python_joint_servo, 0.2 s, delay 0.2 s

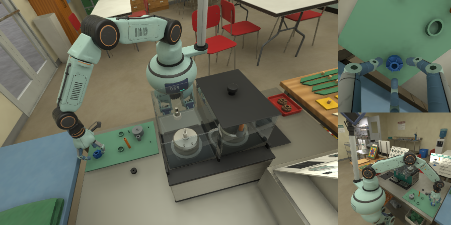R joints 52 60 71 9 44 -71, 344 -498 763, 0 0 -100, 98 21 0, 60, tips 0 -38 147, 33 19 147, -33 19 146. Torso joints 269. Base. Camera 868 -132 1418, -71 5 -70, 21 97 -15
arm.servo_j([0.915, 1.047, 1.243, 0.158, 0.772, -1.236])
arm.gripper.move(0.060)
arm.move_thumb(0.000, -0.038, 0.147)
arm.move_index(0.033, 0.019, 0.147)
arm.move_middle(-0.033, 0.019, 0.146)
torso.move(0.269)
base.move(0.000, 0.000, 0.000)

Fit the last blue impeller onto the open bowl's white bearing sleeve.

arm.servo_j([0.913, 1.080, 1.232, 0.162, 0.750, -1.238])
